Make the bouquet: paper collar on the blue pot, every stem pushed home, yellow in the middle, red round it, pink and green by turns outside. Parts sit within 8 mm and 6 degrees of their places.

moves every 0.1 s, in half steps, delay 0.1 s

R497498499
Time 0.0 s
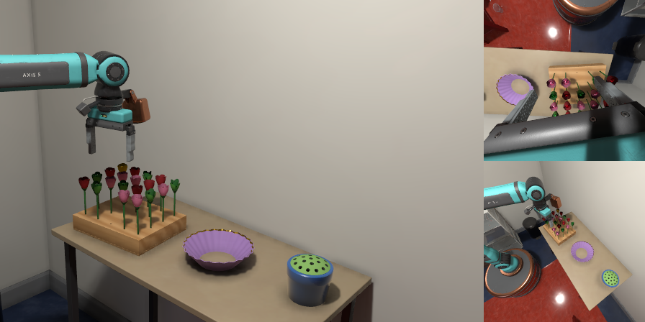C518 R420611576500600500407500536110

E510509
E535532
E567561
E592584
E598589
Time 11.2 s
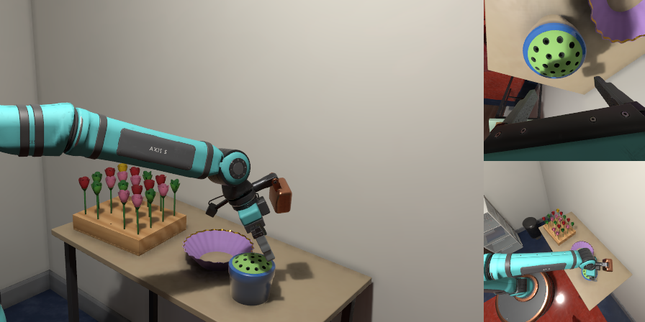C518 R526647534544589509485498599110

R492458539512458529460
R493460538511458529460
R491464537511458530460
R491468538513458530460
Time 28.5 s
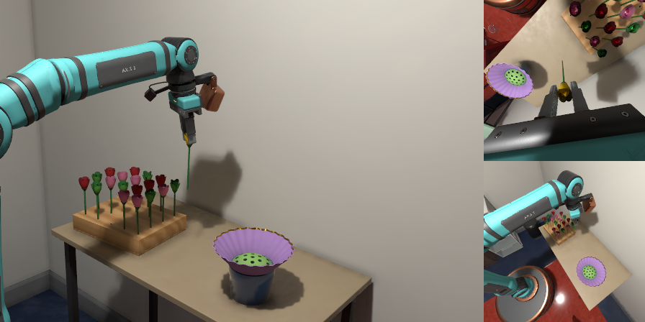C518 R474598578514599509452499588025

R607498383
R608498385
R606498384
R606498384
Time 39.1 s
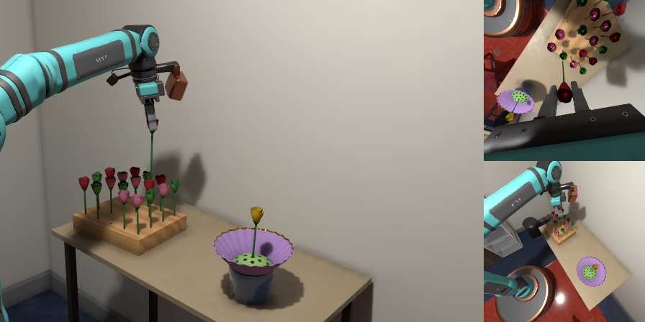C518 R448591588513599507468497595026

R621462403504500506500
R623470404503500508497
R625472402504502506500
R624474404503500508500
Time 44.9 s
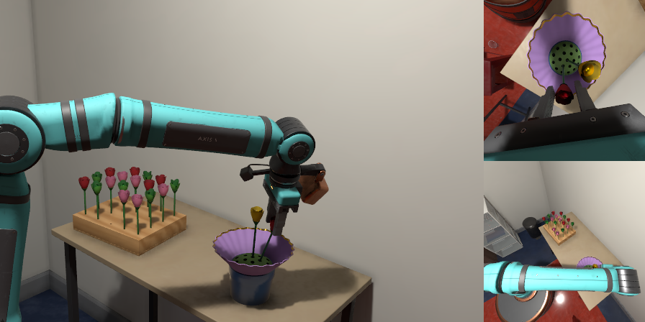C518 R529631525492598520470478593039

R467422532
R437434560494500498500
R412452581494500498500
R397468593492500498500
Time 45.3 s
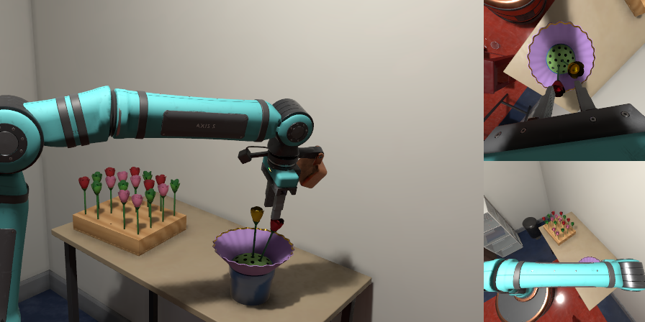C518 R526621528492598519470480593039

R391476600494500498500
R388478601495500496500
R388480603495500496500
R388486603495498496500
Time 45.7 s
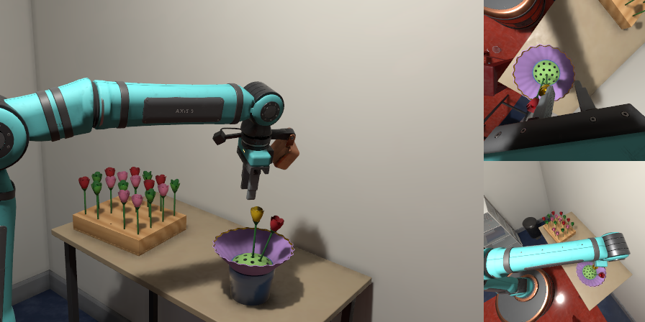C518 R510616543494599515470484594039

R387490605494498498500
R387496603494498498500
R386500604494500498500
R386506604494500498500
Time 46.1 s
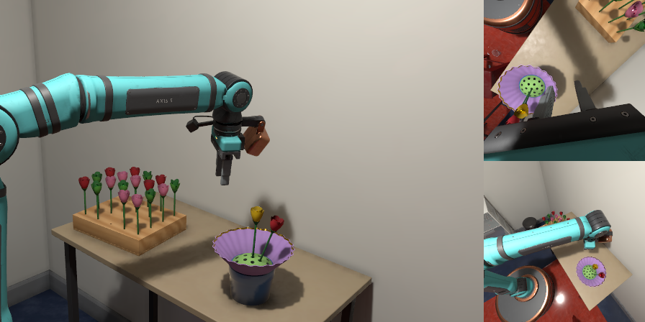C518 R494615559496599512469488594039

R386510604494500498500
R387518602494500498500
R389522602494500498500
R389528600494500498500
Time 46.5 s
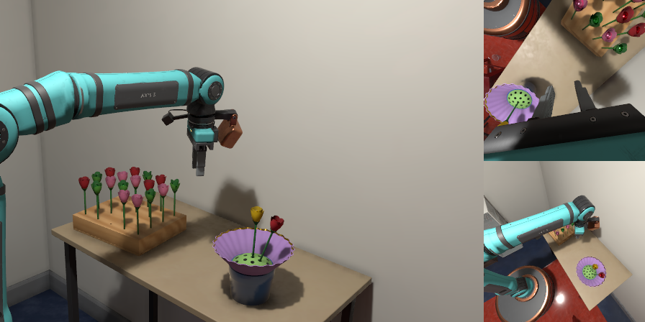C518 R477617575497600508469491595039

R391532601494500498500
R391536601494500498500
R392538599494498498500
R392538599494498498500
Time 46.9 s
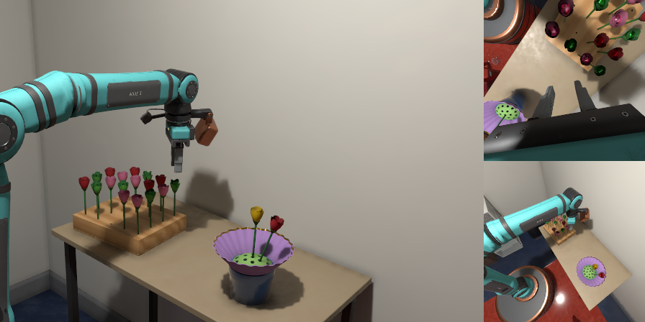C518 R461621590498600504469495595039

R394540598494498498500
R409546583
R427552566496500499500
R453546539
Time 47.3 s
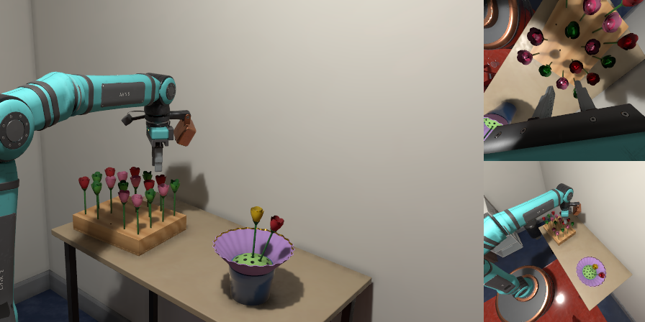C518 R445628605500600501468499595039

R475532519
hold
R497506501
hold
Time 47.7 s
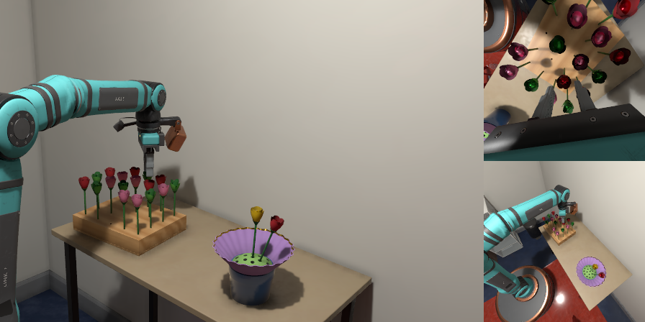C518 R439634610500600500468500595039

hold
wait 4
R501498496
hold
hold
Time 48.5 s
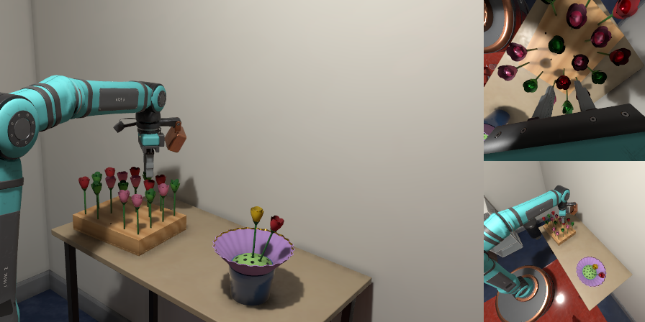C518 R439634611500600500468500595039

R501498498
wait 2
R501516498500500500497
R501534498
R501554498
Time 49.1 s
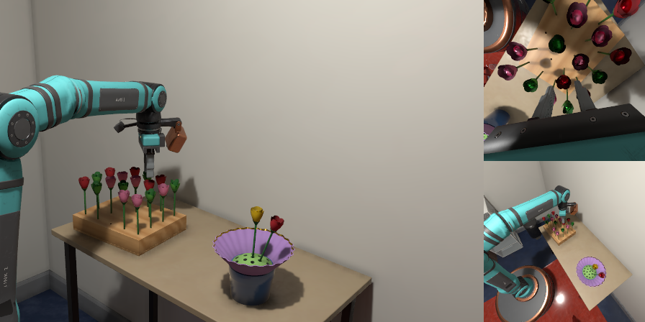C518 R439635611500600500468500595036

R501562498
R499552497
R499536497
R499518497
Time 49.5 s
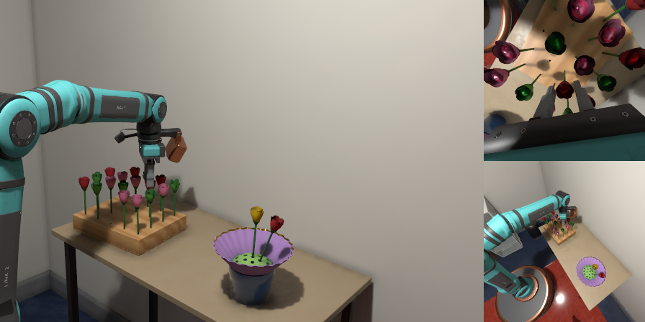C518 R439644611500600500468500595036

hold
hold
R501498498500500500497
hold
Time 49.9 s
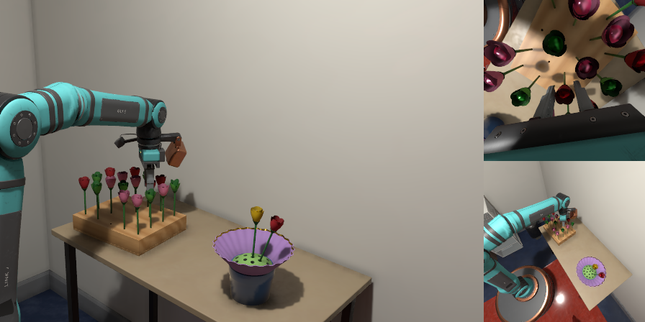C518 R439646610500600500468500595036

R501498498500500500497
hold
R499492497
R499470497502500501497
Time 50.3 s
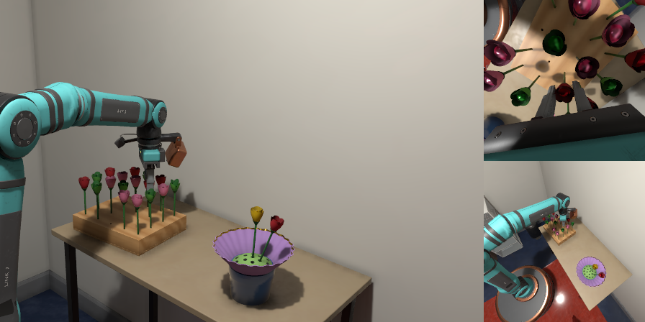C518 R439646610500600500468500595031

R498440499
R498400499
R499370497500500500497
R501350498
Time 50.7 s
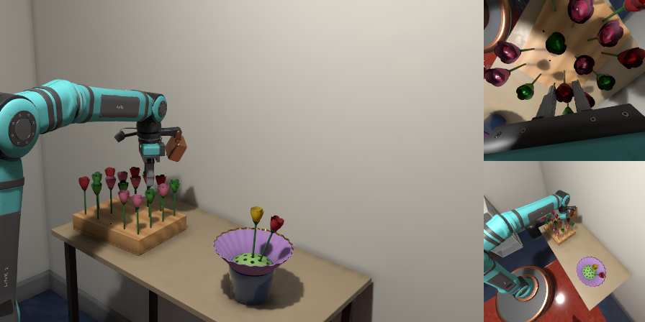C518 R439640610500600500468500595030

R501342496
R505340491500500500497
R513346481
R535370453504500499500
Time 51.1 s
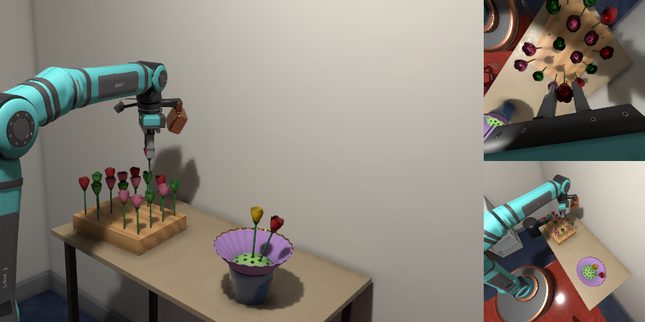C518 R440617610500600500468500595028

R559402425506500500500
R579444398508500501497
R591474383509500499500
R595498376509500499500
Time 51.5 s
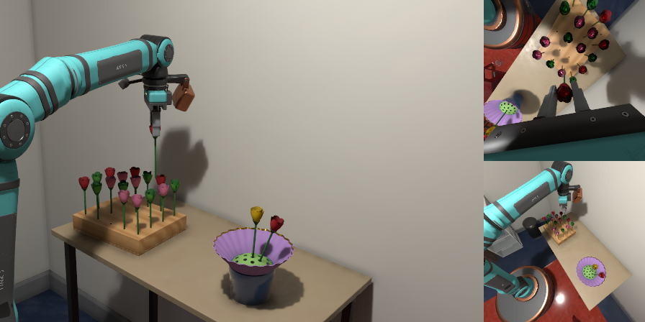C518 R447600602500600503468497595027

R598508375509500499500
R598510375509500499500
R598510375509500499497
R596512375509500499500
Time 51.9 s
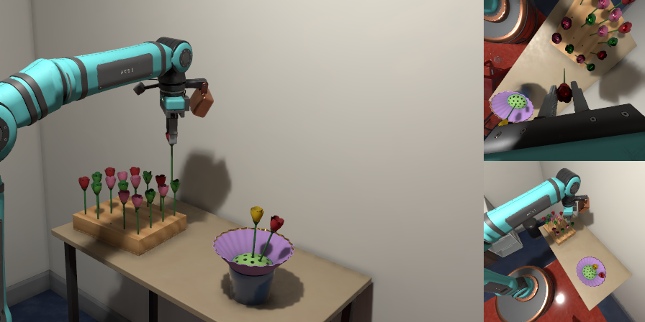C518 R461600583500600508468492594026

R597512373511500500500
R597512375511500500500
R598510373510500497500
R597510375510500497500
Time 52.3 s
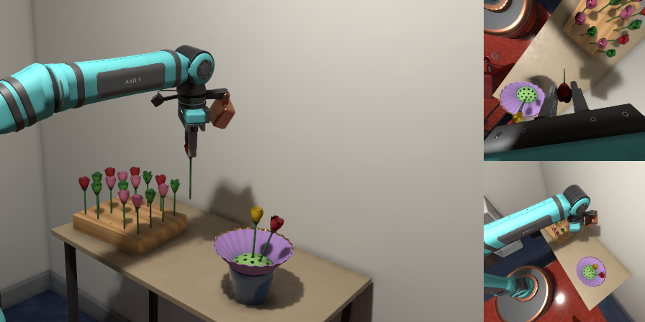C518 R476602565499599514468487594025

R598510374510500497500
R596510375509500499500
R597512374509500499500
R597512376509500499500
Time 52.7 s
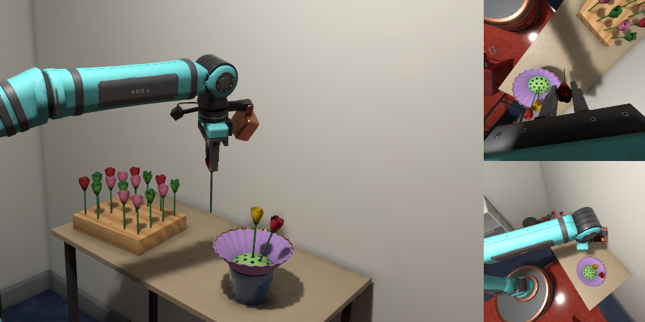C518 R491604546500598519468482593025

R598512374509500499500
R598510374509500499500
R594514380509500499500
R577532405
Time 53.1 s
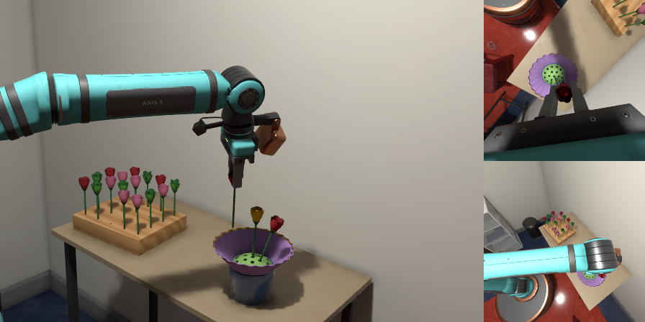C518 R506606527500597524468477592025

R557550436505500498500
R531550469
R515538489
hold
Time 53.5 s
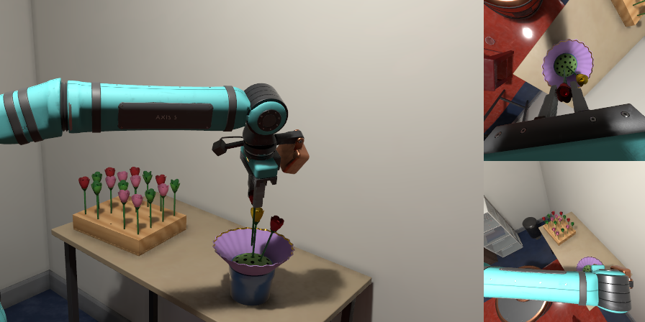C518 R517612515500596528468474591025

hold
hold
R498498499
hold
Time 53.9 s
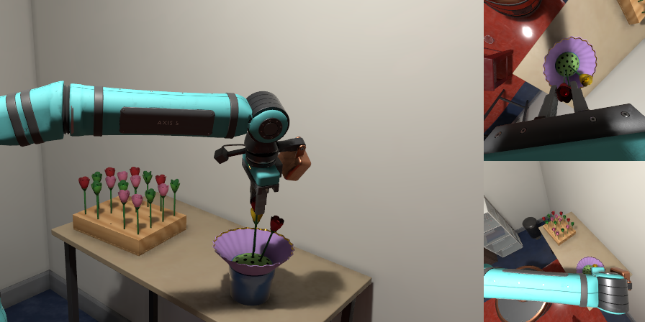C518 R518615515501596528468474591025

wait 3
R496496500
hold
hold
R495512502
R496526505499500502500
R494538509
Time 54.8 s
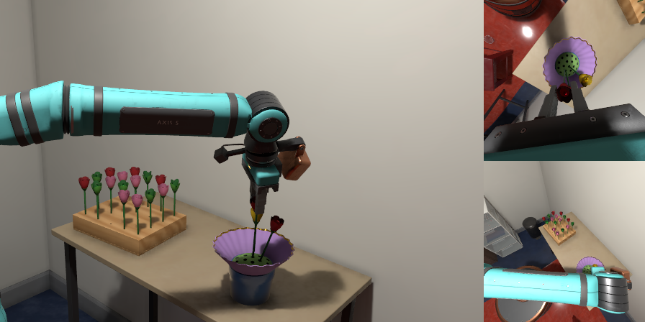C518 R518615515501596528468474591025

R496542509
R498546510502500501500
R498546512
R498550512
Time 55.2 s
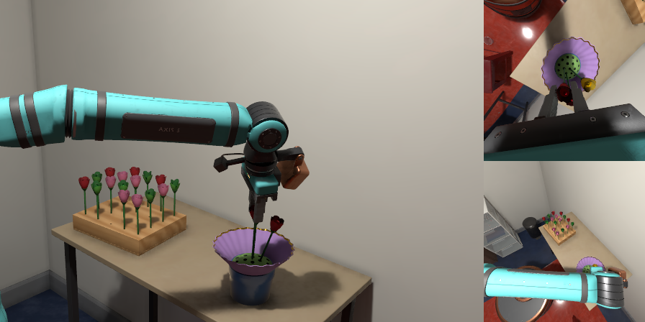C518 R517621517500596527468474591025

R497550514
R498542510
R497530507
hold
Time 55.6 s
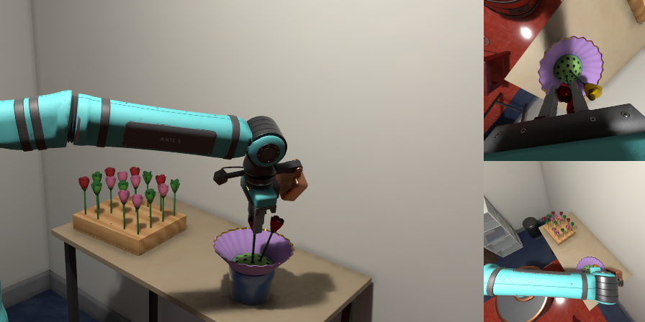C518 R517629519500596528468473591025

R497506501500500500497
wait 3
R497500501
hold
hold
R498500499500500500515
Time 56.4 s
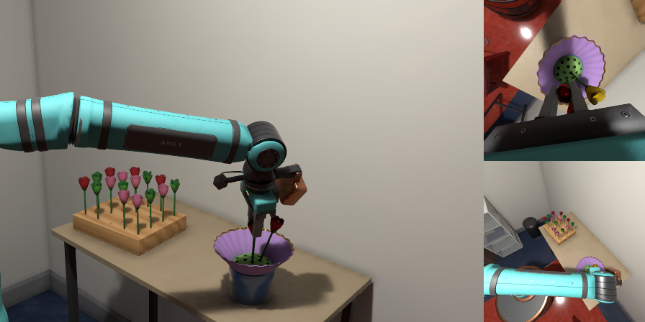C518 R517631519499596528468473591024

hold
hold
hold
R497484497
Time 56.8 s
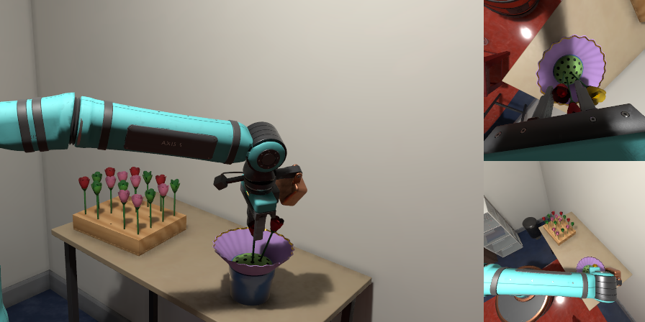C518 R517632519499596528468473591039

R497462490
R488440498498500499500
R473424515
R452430548494500498500
